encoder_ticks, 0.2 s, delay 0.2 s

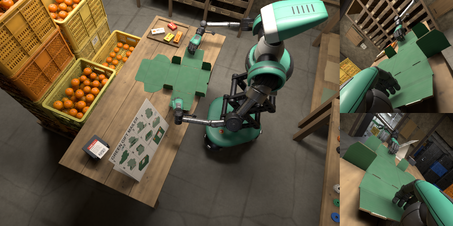R joints 23 46 -24 75 110 -69 -88, 476 -248 30, 9 37 -93, 23 90 38, 34, tips 15 22 124, 21 71 125, 4 71 125, -12 70 122, -28 73 109. L joints 24 40 -15 70 102 -78 -89, 482 264 29, 8 -37 -92, -21 90 -38, 33, tips 15 -23 124, 21 -71 125, 4 -70 126, -13 -70 122, -28 -72 109. Torso joints 289. Base. Camera 380 1030 1409, 10 -45 -89, -97 -24 1
2312,2572,1779,2906,3297,1261,1051,34,15,22,124,21,71,125,4,71,125,-12,70,122,-28,73,109,2319,2500,1880,2843,3210,1160,1035,33,15,-23,124,21,-71,125,4,-70,126,-13,-70,122,-28,-72,109,289,0,0,2048

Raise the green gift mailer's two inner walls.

2317,2582,1769,2962,3278,1270,1101,19,15,36,122,21,67,124,4,70,124,-12,68,122,-28,70,109,2322,2518,1856,2902,3210,1175,1086,18,16,-35,122,21,-65,124,4,-69,125,-13,-67,122,-28,-69,109,289,0,0,2048
